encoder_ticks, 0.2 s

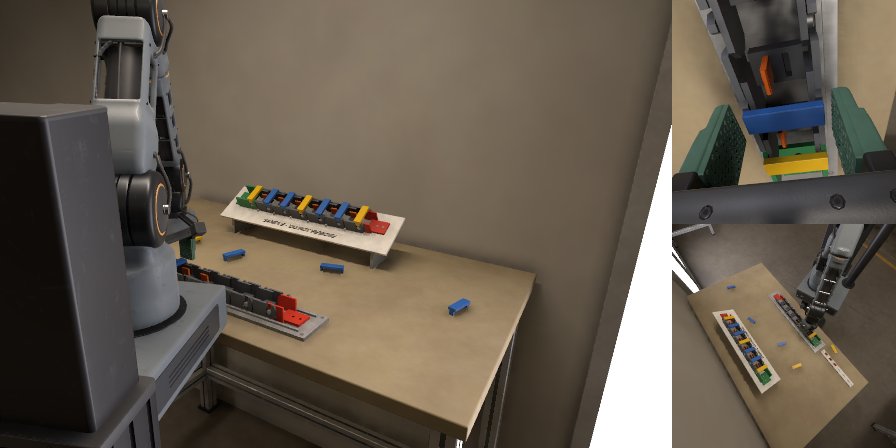R joints -16 23 135 -1 23 -52, 366 85 58, 0 -1 -100, -93 36 0, 65. Torso joints 566. Base. Camera -558 -397 489, 94 13 -33, 15 -99 3
1870,2310,3578,2039,2306,1452,65,566,0,0,2048

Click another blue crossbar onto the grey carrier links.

1904,2278,3584,2040,2332,1420,75,566,0,0,2048
